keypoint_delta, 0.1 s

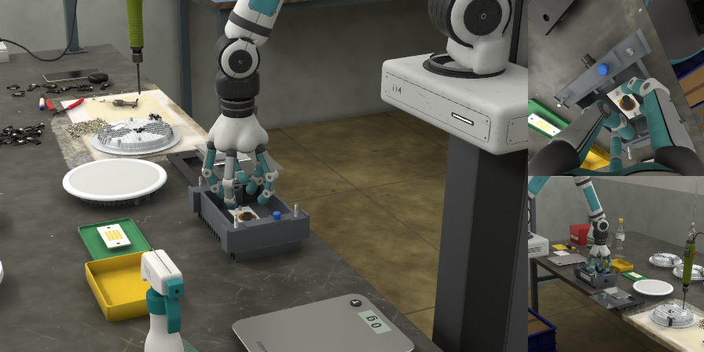R -46 648 1453, 0 100 0, 39 0 -92, 66, tips 0 26 107, 26 -9 147, 29 39 146, -29 40 147, -26 -8 147. Camera 716, 0 39 92, 100 0 0

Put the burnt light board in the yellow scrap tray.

R501520500501500496497500504t500500500i500500500m500500500r500500500l500500500
